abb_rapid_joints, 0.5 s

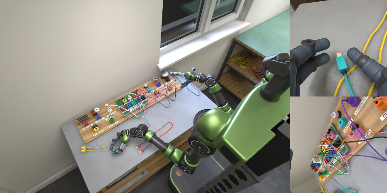R joints -7 -2 135 39 -50 144, 564 -68 1026, 68 37 -63, -44 -47 -76, 126, tips 0 -75 146, 12 74 146, -12 74 146. L joints 22 -5 108 -36 -52 136, 443 556 834, -14 90 -42, 97 4 -24, 24, tips 0 21 146, 12 -20 146, -12 -20 146. Torso joints 537. Base. Camera -55 610 1995, 51 -33 -79, -56 -83 -2
T_ROB_R: MoveAbsJ [-6.8,-1.7,135.5,39.3,-50.4,143.7], vmax, fine, tool0;
T_ROB_R: g_MoveTo 126.1;
T_ROB_R: Set_thumb [0.0,-75.3,145.5];
T_ROB_R: Set_index [11.5,73.5,146.4];
T_ROB_R: Set_middle [-11.5,74.1,146.5];
T_ROB_L: MoveAbsJ [22.2,-4.7,108.3,-35.8,-51.9,136.1], vmax, fine, tool0;
T_ROB_L: g_MoveTo 23.7;
T_ROB_L: Set_thumb [0.0,20.9,145.8];
T_ROB_L: Set_index [11.5,-20.2,146.4];
T_ROB_L: Set_middle [-11.5,-19.6,146.4];
Set_torso [537.0];
Set_base [0.0,0.0,0.0];

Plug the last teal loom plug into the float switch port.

T_ROB_R: Set_thumb [0.0,-75.4,145.5];
T_ROB_R: Set_index [11.5,73.8,146.3];
T_ROB_R: Set_middle [-11.5,73.8,146.2];
T_ROB_L: MoveAbsJ [22.4,-6.2,107.8,-36.4,-50.0,137.3], vmax, fine, tool0;
T_ROB_L: g_MoveTo 23.9;
T_ROB_L: Set_thumb [0.0,21.6,145.9];
T_ROB_L: Set_index [11.5,-20.1,146.5];
T_ROB_L: Set_middle [-11.5,-20.0,146.9];
Set_base [0.0,0.1,0.0];
